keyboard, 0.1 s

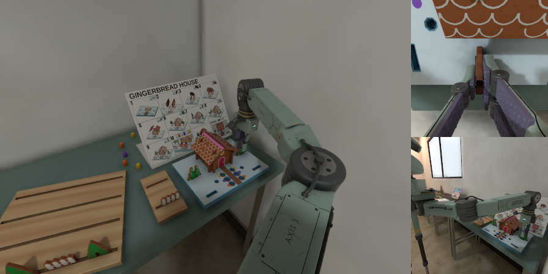R 151 481 614, 0 100 0, -57 0 82, 7. Base. Camera 539, 0 57 82, 100 0 0

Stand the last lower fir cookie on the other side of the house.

> z18
